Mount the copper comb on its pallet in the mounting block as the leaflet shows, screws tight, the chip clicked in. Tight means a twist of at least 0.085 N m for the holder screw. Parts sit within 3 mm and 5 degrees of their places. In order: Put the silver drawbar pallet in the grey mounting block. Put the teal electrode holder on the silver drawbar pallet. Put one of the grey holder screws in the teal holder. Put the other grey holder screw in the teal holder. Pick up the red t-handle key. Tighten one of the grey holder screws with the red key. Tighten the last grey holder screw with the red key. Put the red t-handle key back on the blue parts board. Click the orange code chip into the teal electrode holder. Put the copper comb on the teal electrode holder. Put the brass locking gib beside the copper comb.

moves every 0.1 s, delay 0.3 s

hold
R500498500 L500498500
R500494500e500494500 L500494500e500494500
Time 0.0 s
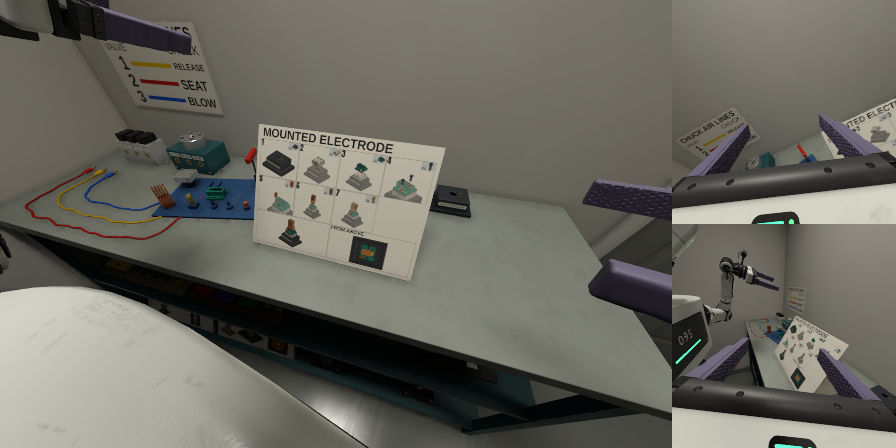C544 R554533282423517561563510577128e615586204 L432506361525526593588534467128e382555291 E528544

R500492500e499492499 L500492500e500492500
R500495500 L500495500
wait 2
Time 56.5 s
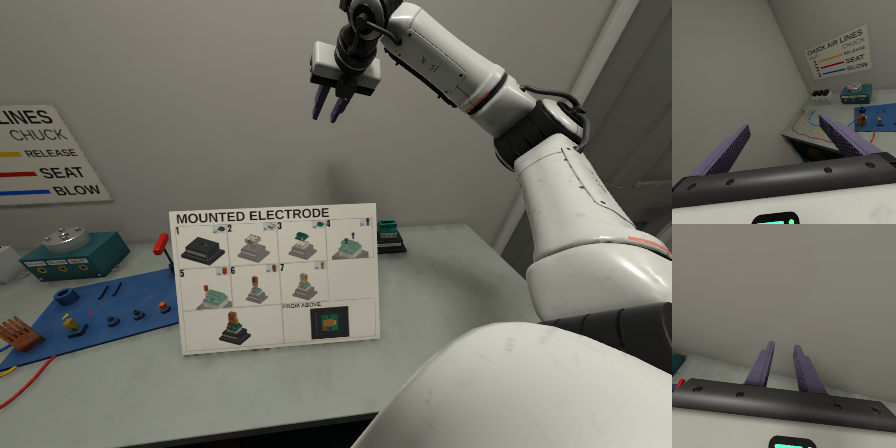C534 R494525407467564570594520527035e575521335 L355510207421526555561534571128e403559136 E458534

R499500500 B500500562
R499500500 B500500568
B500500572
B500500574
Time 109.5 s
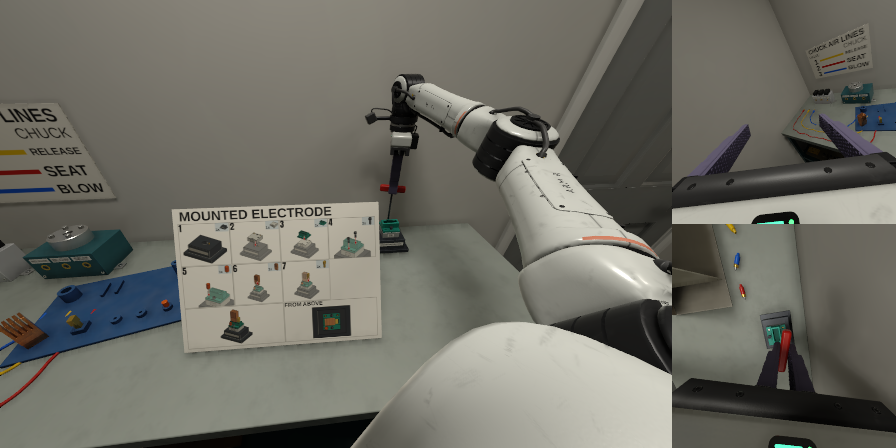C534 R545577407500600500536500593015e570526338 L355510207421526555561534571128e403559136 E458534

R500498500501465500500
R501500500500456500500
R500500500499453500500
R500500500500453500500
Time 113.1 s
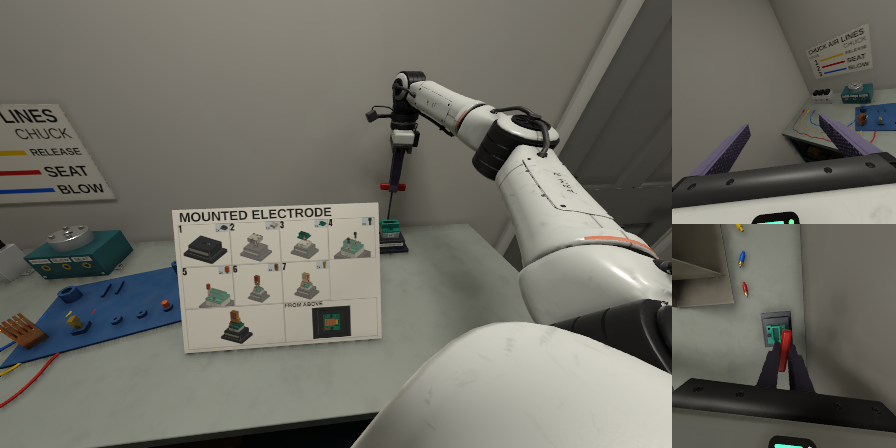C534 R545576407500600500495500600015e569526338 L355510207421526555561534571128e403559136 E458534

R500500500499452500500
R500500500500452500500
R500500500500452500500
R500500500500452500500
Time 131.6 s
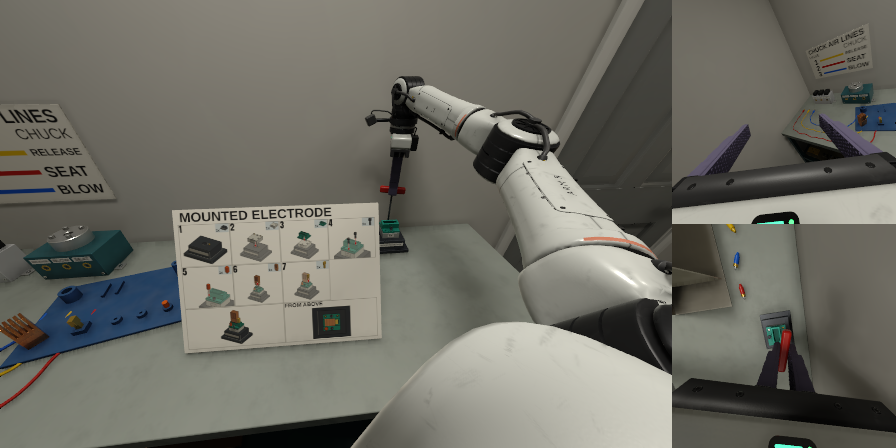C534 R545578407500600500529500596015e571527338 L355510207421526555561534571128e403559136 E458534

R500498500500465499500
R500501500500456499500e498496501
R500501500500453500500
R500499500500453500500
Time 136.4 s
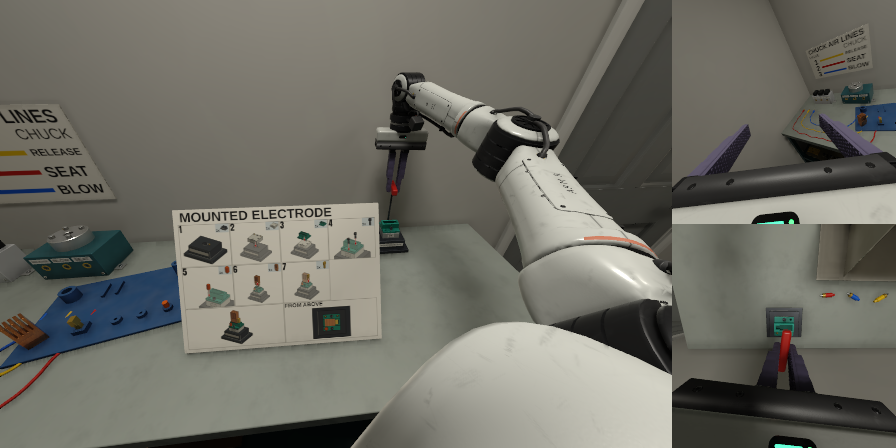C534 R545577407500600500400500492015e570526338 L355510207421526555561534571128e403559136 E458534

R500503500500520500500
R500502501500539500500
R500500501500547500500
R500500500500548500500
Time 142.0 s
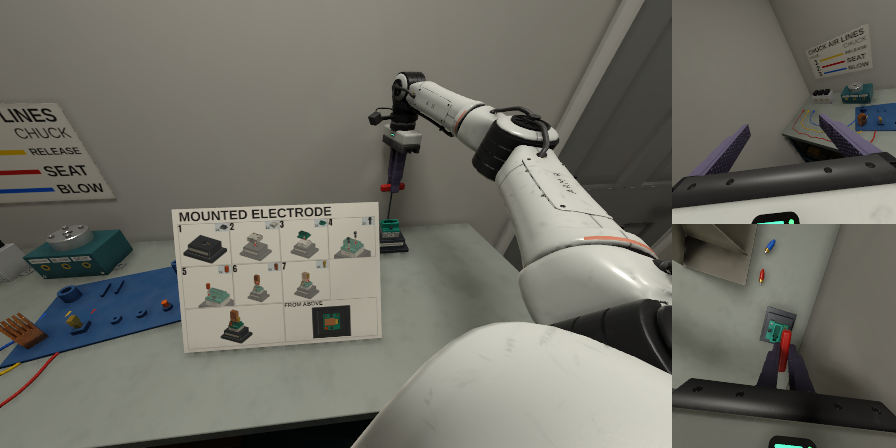C534 R545576407500600500460500592015e569526338 L355510207421526555561534571128e403559136 E458534

R500500499500452499500
R499500500500452500500
R500500500500455500500
R500501500500472500500
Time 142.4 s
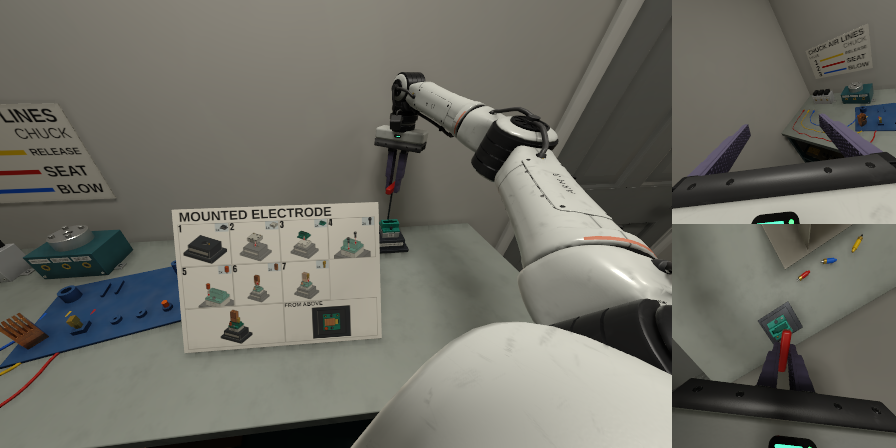C534 R545577407500600500408500540015e570526338 L355510207421526555561534571128e403559136 E458534

R500503500
R500504500
R500504500500503500500
R500503500500521500500
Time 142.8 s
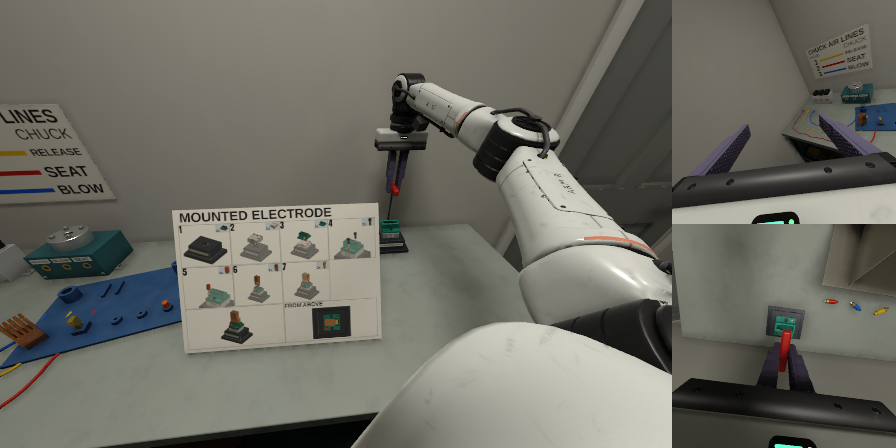C534 R545577407500600500401500489015e570527338 L355510207421526555561534571128e403559136 E458534

R500501500500538500500
R500500501500540500500
R499500501500536500500
R499500500501529500500
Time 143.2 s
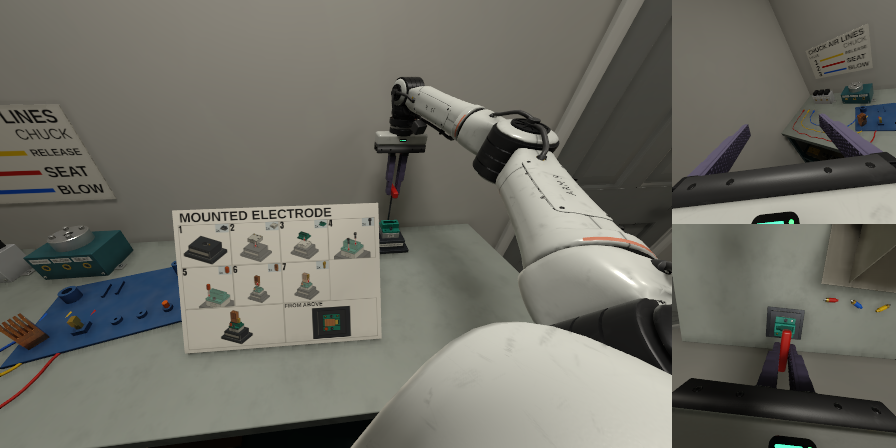C534 R545579407500600500401500511015e570527338 L355510207421526555561534571128e403559136 E458534

R499500500501522500500
R500500501500513501500
hold
hold
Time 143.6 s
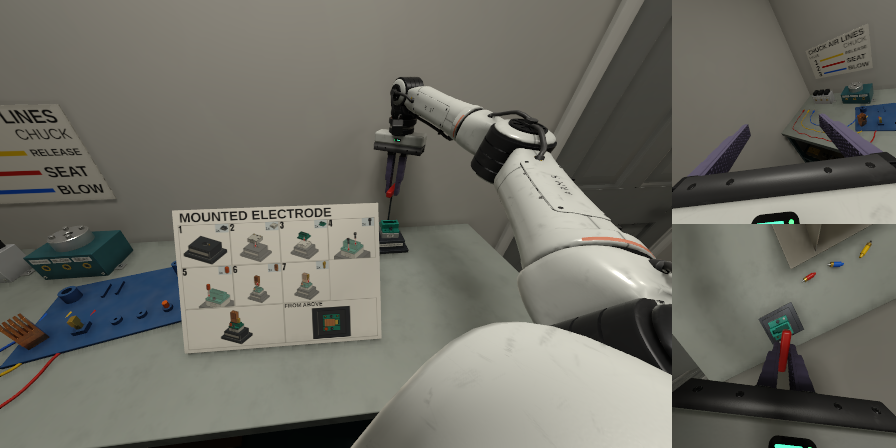C534 R545578407501600500417501556015e570527338 L355510207421526555561534571128e403559136 E458534

R499500500
hold
R499500500500499500500
R499500500500493500500
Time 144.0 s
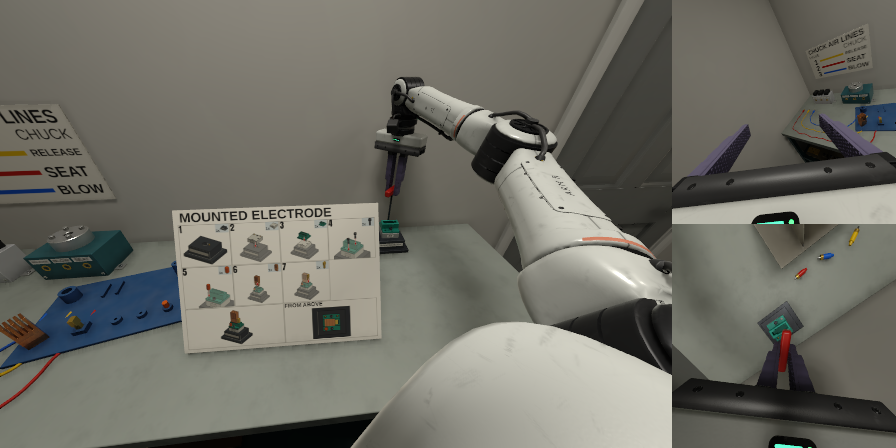C534 R545578407500600500422500562015e570527338 L355510207421526555561534571128e403559136 E458534

R499497500500487500500
R500488500500490501500
R500481499500496501500
R501487490500492500500
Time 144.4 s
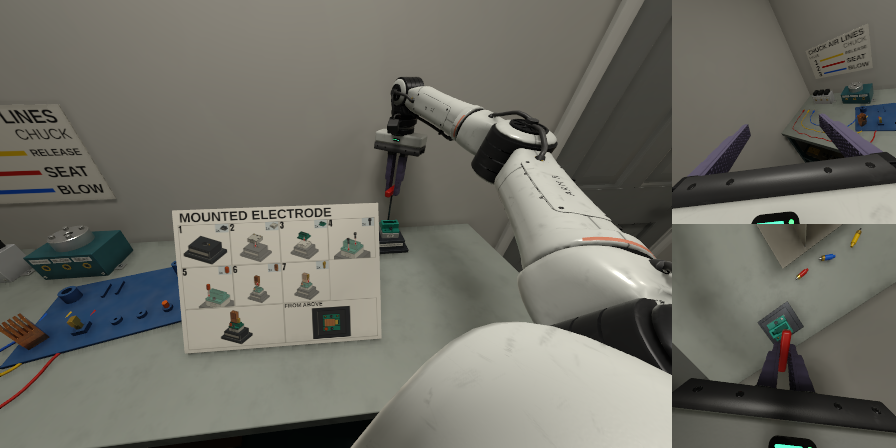C534 R545578407501600500417501556015e570527338 L355510207421526555561534571128e403559136 E458534

R502496482500485499500
R503500478500483500500e530503490
R502500478500481500500
R501500486499473500500
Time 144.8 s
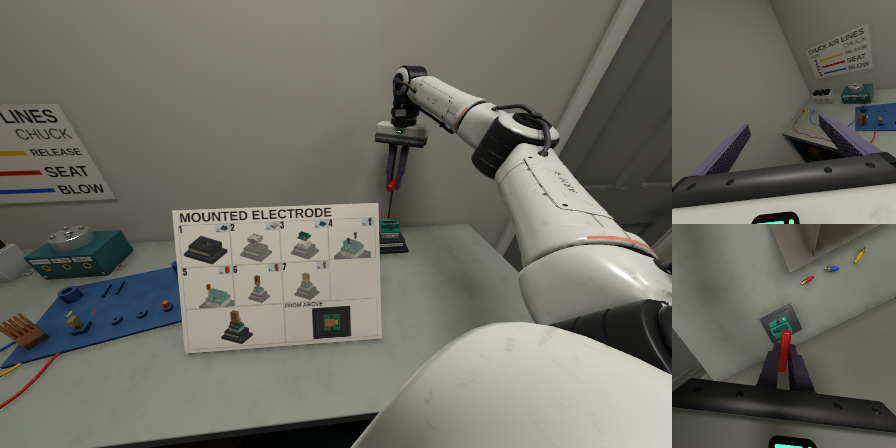C534 R545573404500600500410500544015e575526337 L355510207421526555561534571128e403559136 E458534

R500500496499467500500
R500501500499478500500
hold
R500500500500499500500
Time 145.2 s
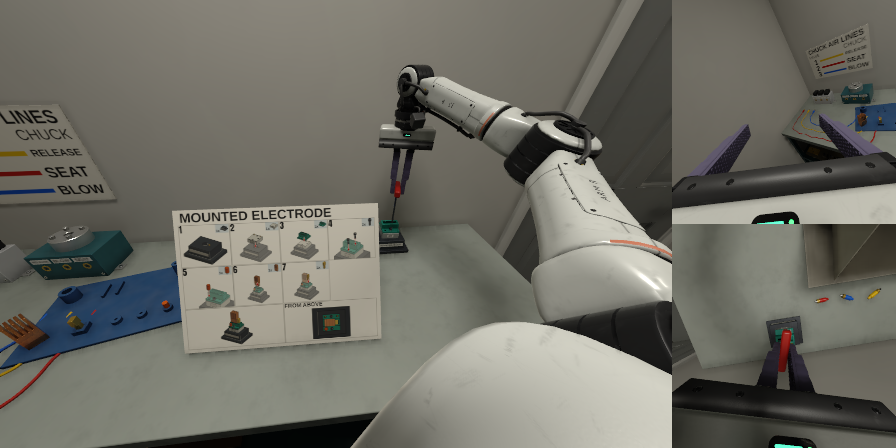C534 R546573397500600500400500508015e581527334 L355510207421526555561534571128e403560136 E458534

hold
hold
R500504500
R499508500
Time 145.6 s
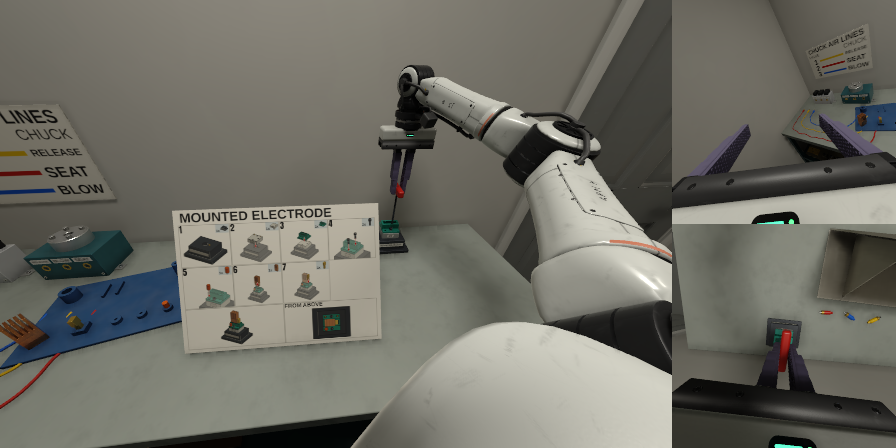C534 R546573397500600500400500494015e581527334 L355510207421526555561534571128e403560136 E458534

R499508500
R500506500
R501505500
R500505500
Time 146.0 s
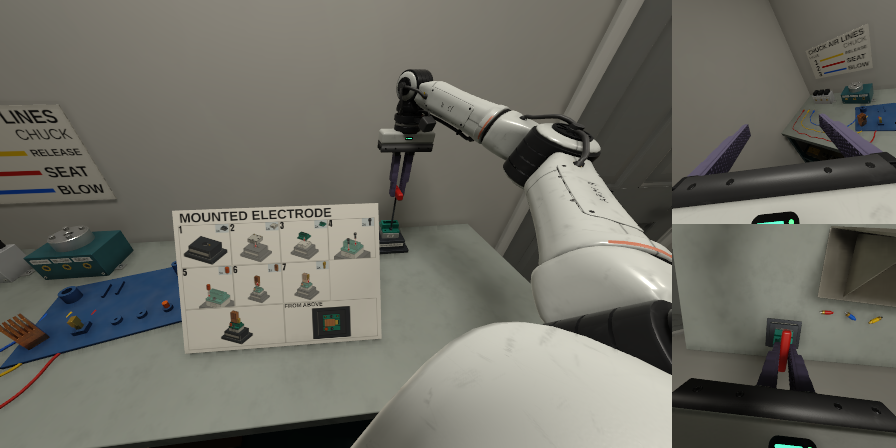C534 R545576397500600500400500495015e582528334 L355510207421526555561534571128e403560136 E458534

hold
hold
hold
R500500500500523500500
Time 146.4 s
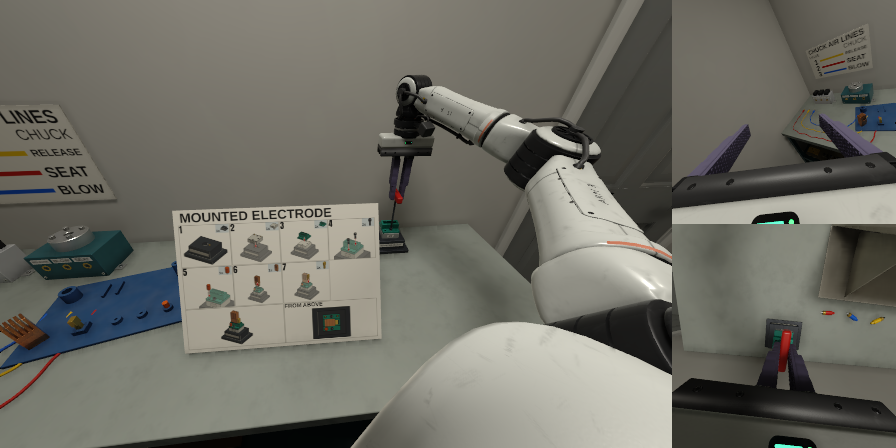C534 R545578397500600500400500495015e582529334 L355510207421526555561534571128e403560136 E458534

R500500500500546500500
R500500501500553500500
R500500501500553500500e500498499
R500500500501554500500
R500500500501554500500
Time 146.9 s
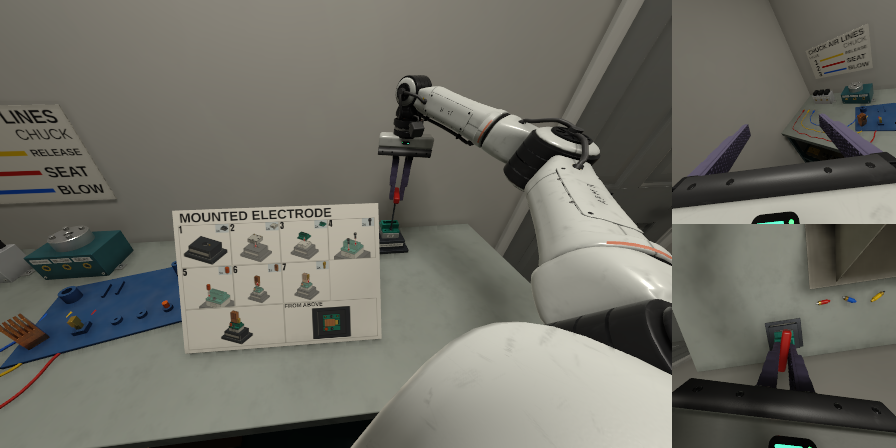C534 R545578397500600500408500539015e582529335 L355510207421526555561534571128e403560136 E458534

R500500501500553501500
R500500501500554500500
R500500500501554500500e501497500
R500500500501554500500
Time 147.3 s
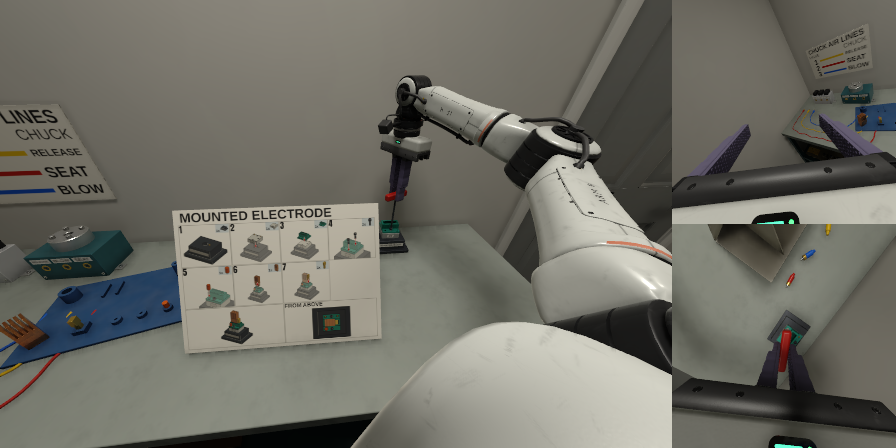C534 R546578397500600500457500590015e582529334 L355510207421526555561534571128e403560136 E458534

R500500500501554501500
R500500501501553501500
R500500501500553500500
R500500501500554500500
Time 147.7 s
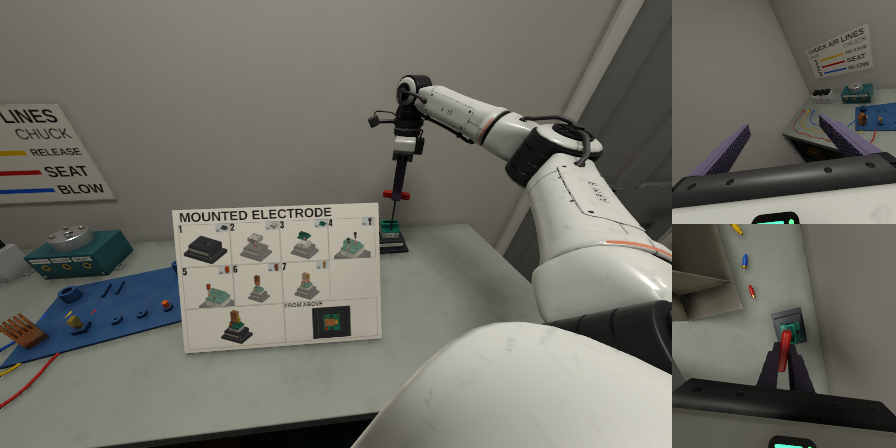C534 R546577397500600500548500588015e582529334 L355510207421526555561534571128e403559136 E458534

R500500500501554500500
R500500500501554500500e502498499
R500500501501554500500
R500500501501554500500
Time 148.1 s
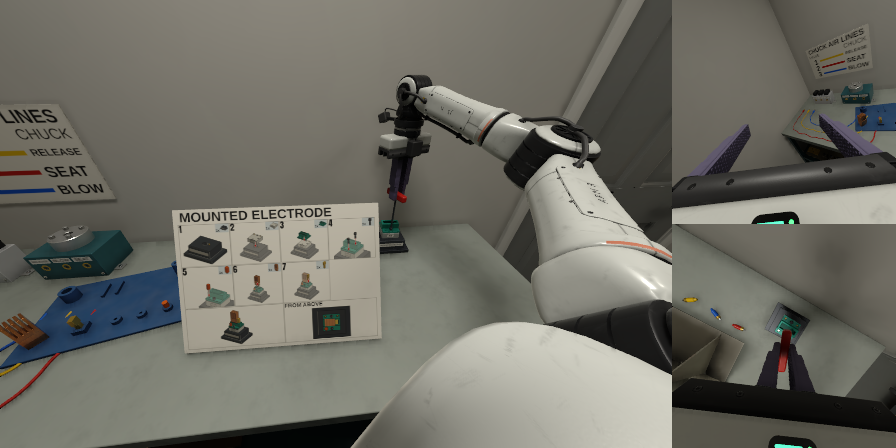C534 R546578397500600499597500524015e583529334 L355510207421526555561534571128e403559136 E458534

R500500500501554500500
R500500500501554500500
R500500501500554501500e500496500
R500500501500554501500
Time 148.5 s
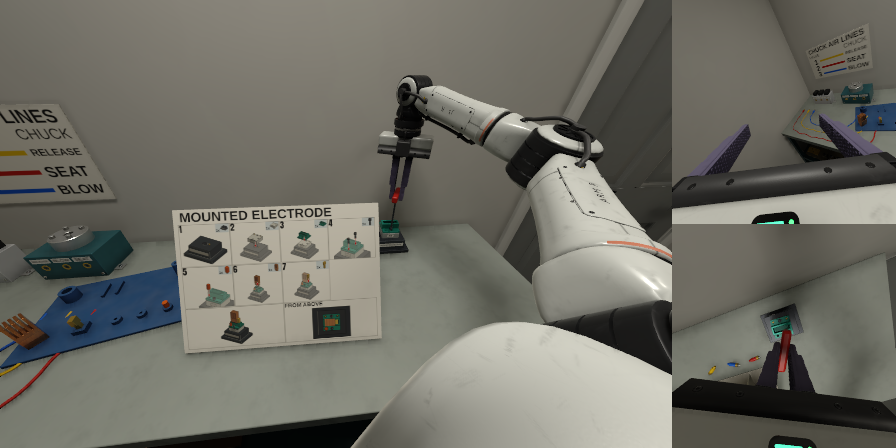C534 R546578397500600500583500444015e583529334 L355510207421526555561534571128e403559136 E458534

R500500500501554500500
R499500500501553500500
R500500501500549500500
R500500501500542500500
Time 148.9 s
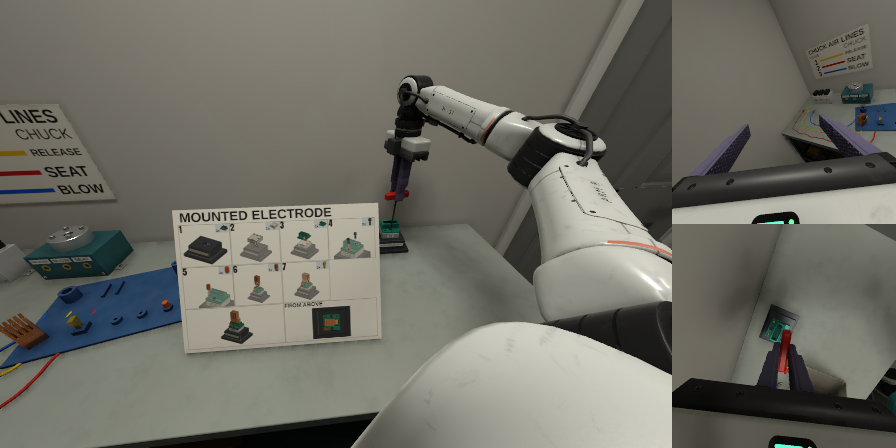C534 R546578397500600500514500401015e583528334 L355510207421526555561534571128e403559136 E458534

R500496501500525500500
R500493500501505500500
R500494499501482500500
R500497499500464500500
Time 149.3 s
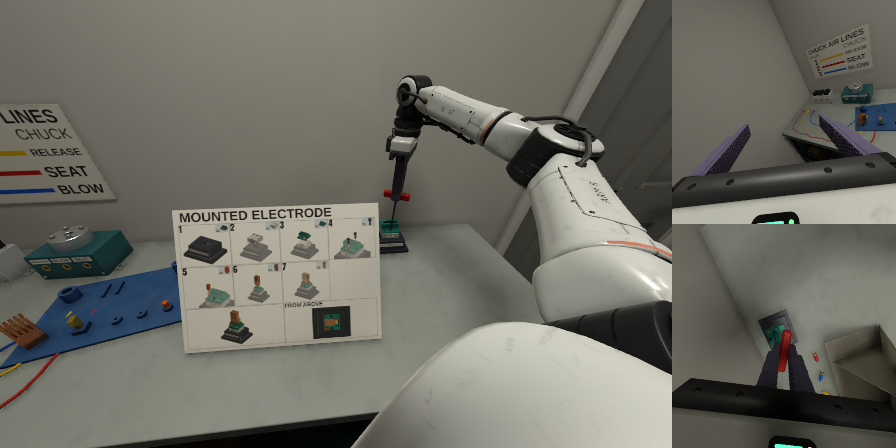C534 R546578397500600500448500414015e582528334 L355510207421526555561534571128e403559136 E458534

R500500500500454500500
R500501501500449499500
R500500500500447499500e499497500
R500499500500446500500
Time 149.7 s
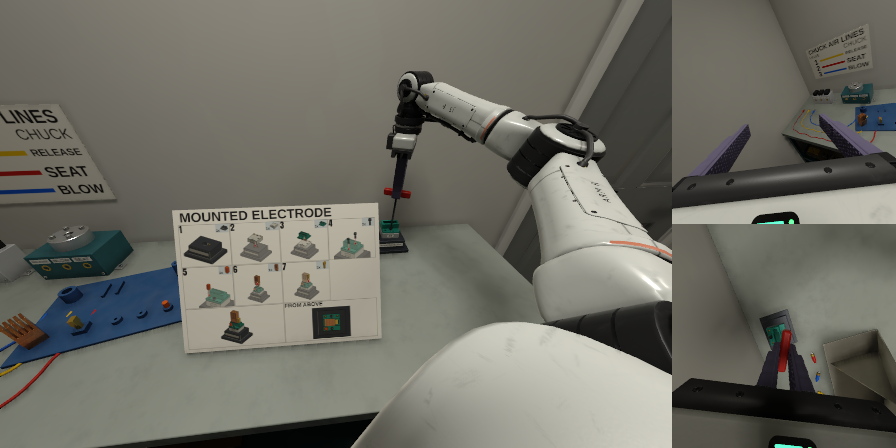C534 R546576397500600500481500402015e583528334 L355510207421526555561534571128e403559136 E458534

R500500500500446500500
R501501500500447500500
R500500500500447500500
R500499500500446500500
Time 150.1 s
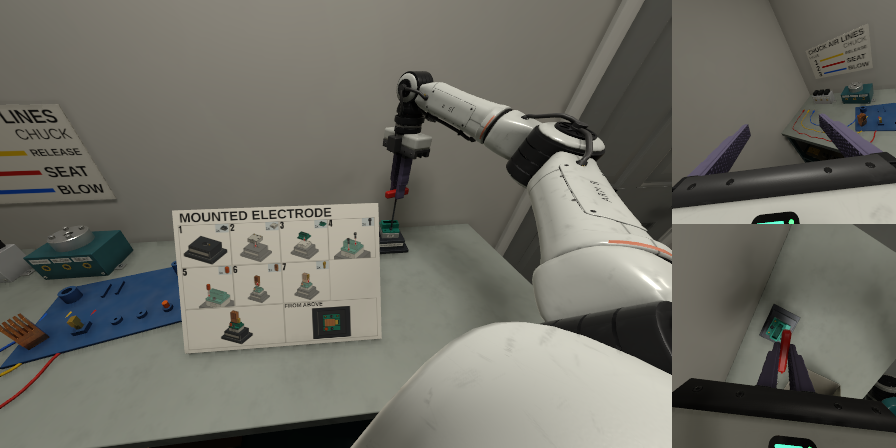C534 R546576397500600500559500419015e582528334 L355510207421526555561534571128e403560136 E458534

R500499501500446500500
R500500500500446500500e500496499
R500500500500446500500
R500499500501446500500
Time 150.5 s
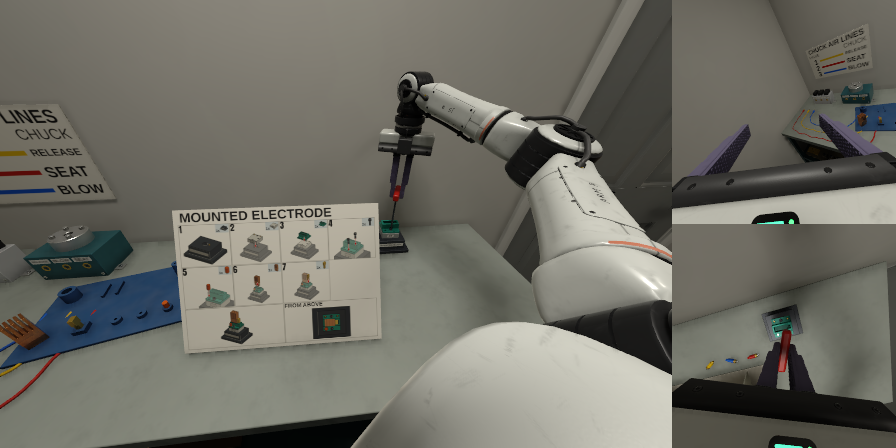C534 R546576397500600500599500489015e582529334 L355510207421526555561534571128e403560136 E458534

R500500500500446500500
R500500500500447500500
R499500500500447500500
R500500500500446499500
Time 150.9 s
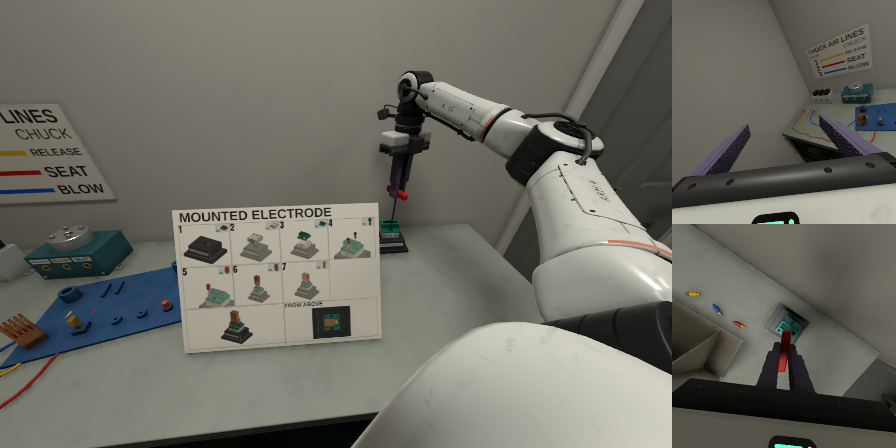C534 R546576397500600500574500567015e582528334 L355510207421526555561534571128e403559136 E458534

R500500500500446500500
R500500500500446500500
R500500500500446500500e500496499
R500500500500446500500
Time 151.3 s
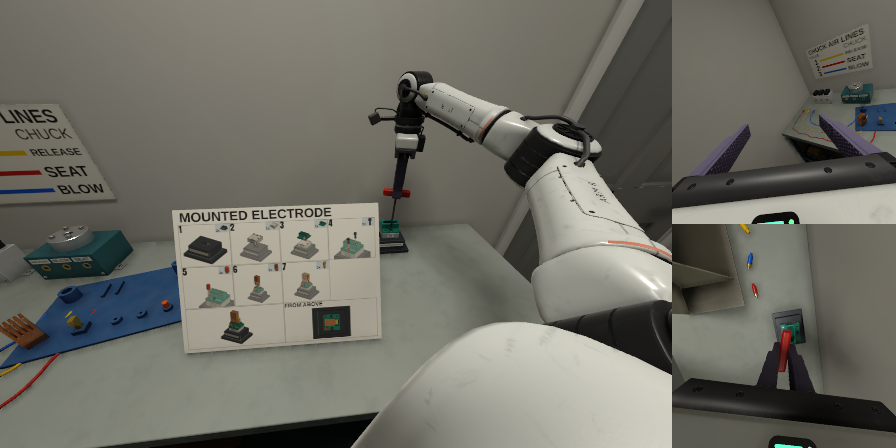C534 R545576397500600500501500600015e582529334 L355510207421526555561534571128e403559136 E458534

R500499500500446499500
R500500500500446499500
R500500500500446500500
R500500500500450500500
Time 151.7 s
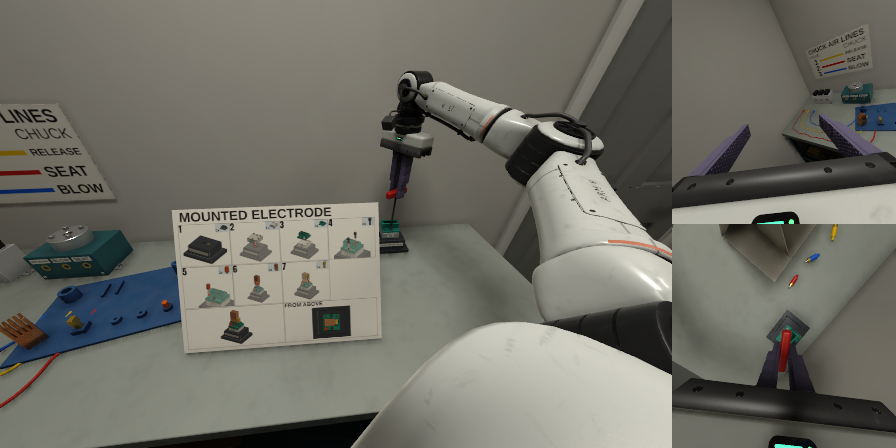C534 R546576397500600500426500568015e582528334 L355510207421526555561534571128e403559136 E458534

R500501500500470500500
R500503500500490500500
R500504500
R500504500
